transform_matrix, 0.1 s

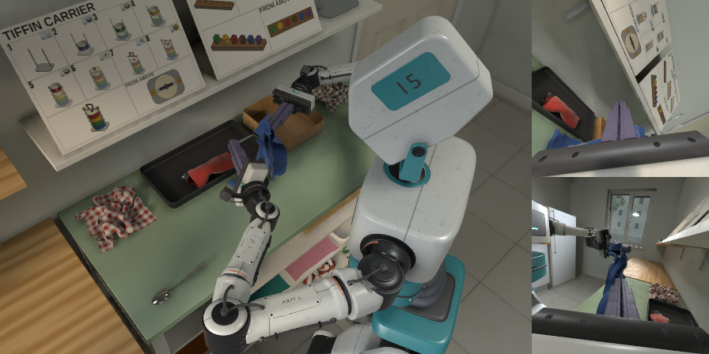R 487 -193 1009, 9 99 -9, 100 -9 0, 2. L 516 -18 1074, 70 -71 -1, -24 -24 94, 2. Base. Camera 51 764 1942, 29 -61 -74, -90 -43 0
right matrix: 0.007 0.996 0.090 0.487 0.093 -0.090 0.992 -0.193 0.996 0.001 -0.093 1.009; gripper: 0.002
left matrix: 0.672 -0.241 0.700 0.516 0.656 -0.244 -0.714 -0.018 0.343 0.939 -0.006 1.074; gripper: 0.002
base: 0.000 0.000 0.000

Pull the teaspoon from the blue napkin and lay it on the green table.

right matrix: 0.010 0.995 0.096 0.486 0.099 -0.096 0.990 -0.206 0.995 0.000 -0.099 1.004; gripper: 0.000
left matrix: 0.644 -0.242 0.726 0.523 0.682 -0.248 -0.688 -0.008 0.346 0.938 0.005 1.077; gripper: 0.000
